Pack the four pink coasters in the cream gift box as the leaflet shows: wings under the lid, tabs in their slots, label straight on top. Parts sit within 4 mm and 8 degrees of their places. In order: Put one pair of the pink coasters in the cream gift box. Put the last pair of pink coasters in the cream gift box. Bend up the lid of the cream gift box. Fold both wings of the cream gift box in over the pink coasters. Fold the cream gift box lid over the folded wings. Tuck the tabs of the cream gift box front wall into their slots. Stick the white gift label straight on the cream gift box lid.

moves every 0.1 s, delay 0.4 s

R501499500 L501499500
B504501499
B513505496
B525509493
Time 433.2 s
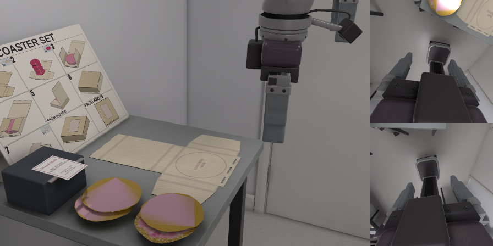C525 R579545456500600500522500597094e624436458 L534564388499600501523500597094e577453379

B537513490
B547517487
B555520485
B559521484
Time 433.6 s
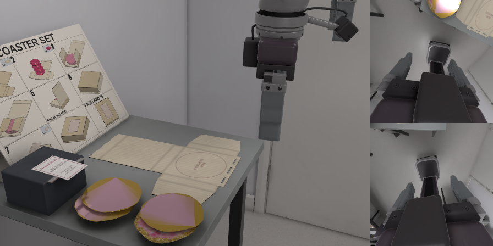C525 R577545456499600500523500597094e622436458 L532564389499600500523500597094e575453379

B559521484
B556520485
B551517486
B543514488
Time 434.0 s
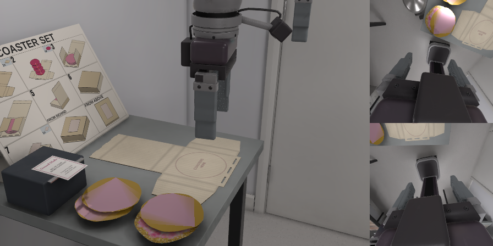C525 R559545456499600500526500596094e604436457 L512564391499600501526500596094e554453379

B531511492
B518507495
hold
hold
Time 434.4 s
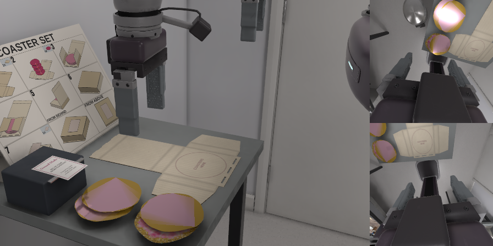C525 R533545458500600500531500595094e581436457 L482564395500600501531499595094e528453381

hold
hold
hold
hold
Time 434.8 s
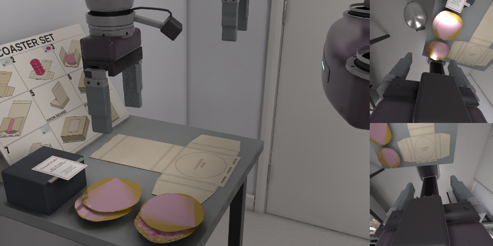C525 R527545459500600500532500595094e573435457 L476564396500600501532499595094e519452382

hold
hold
hold
hold
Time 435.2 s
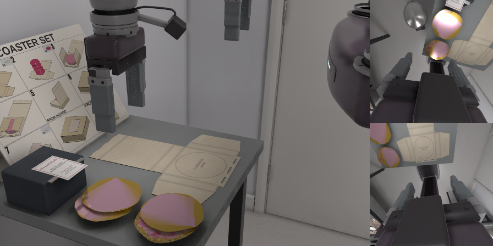C525 R527545459500600500532500595094e573436457 L476564396500600501532500595094e518453382

hold
R500504500e499504500 L500504500e500504500
R501511500e500512500 L501511500e500512500
R502518500e501519500 L502517500e500519500
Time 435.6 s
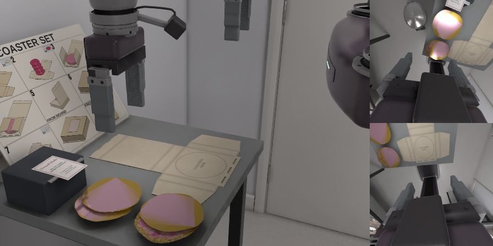C525 R527545459500600500532500595094e573436457 L476564396500600501532500595094e518453382

R502519500e501521500 L502519500e501521500
R501515500e500517500 L501516500e500518500
R501508500e500510500 L501508500
hold
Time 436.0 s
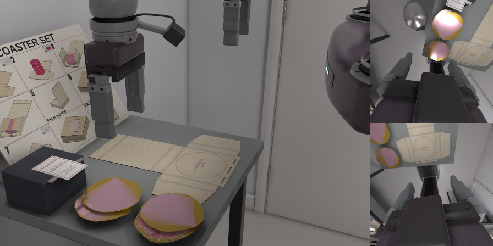C525 R527548459500600500532500595094e572438457 L476568396500600501532500595094e518455382

hold
hold
hold
R494511489500488500481 L503505496500514500481
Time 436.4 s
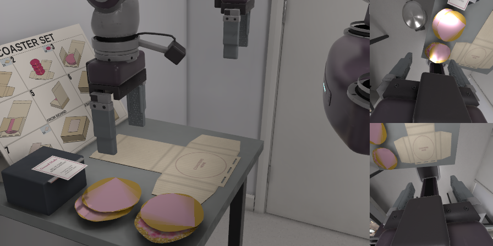C525 R527554459500600500532500595094e573445457 L476573396500600501532500595094e518462382

R487521479500476500500 L505511493500527500500
R483526474500472500500 L506514491500532500500
R483526473499471500500 L506514491500533500500
R484526473499470501500 L507513491500533500500
R484525474499471501500 L507512491500533500500
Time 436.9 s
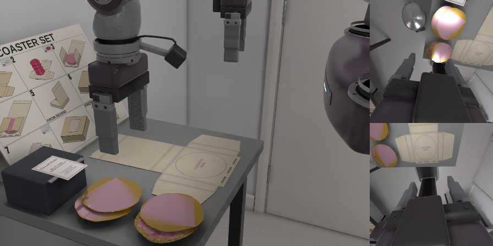C525 R525557456500600500521500598075e571446456 L477575395500600500545500589075e518462382

R484525474499471501500 L507513491500533500500
R484526474499471501500 L507513492500533500500
R483526474499471501500 L506513492500533500500
R483526474499471501500 L506513491500533500500
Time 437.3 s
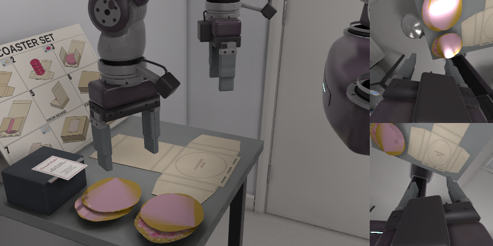C525 R518567446500600500484500599075e558453451 L479580392500600501578500563075e516465381

R483527474499471501500 L507514491501533500500
R484529475499471501500 L507515492501533500500
R485533476500473501500 L507521493500530501500
R487538479500476501500 L506528494500526501500
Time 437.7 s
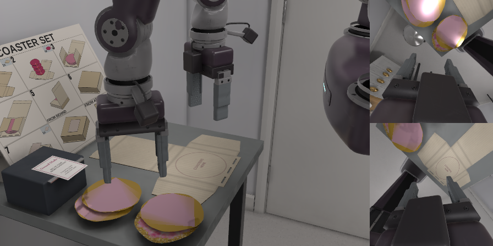C525 R510579434501600500441500581075e547462444 L481587388500600500599499513075e514468380

R492542487499485500500 L504535496500517500500
R497540495499493501500 L502537499500507500500
R500526500 L502525500
hold
